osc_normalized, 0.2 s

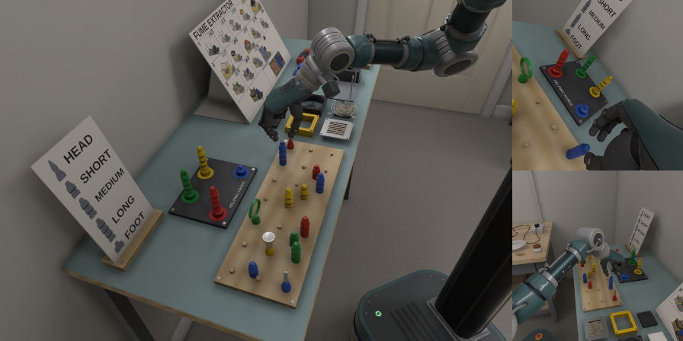R 359 -348 931, 0 -1 -100, 95 -33 1, 22, tips 15 28 124, 24 65 125, 6 65 125, -10 40 66, -21 39 59. Base. Camera 639 293 1487, -22 -69 -69, -93 36 -7

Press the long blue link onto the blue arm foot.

[-0.013, -0.003, 0.001, 0.006, 0.001, -0.006, 0.53, 0.000, 0.000, 0.000, 0.000, 0.000, 0.000, 0.000, 0.000, 0.000, 0.000, 0.000, 0.000, 0.000, 0.000, 0.000, 0.000, 0.000, 0.000]
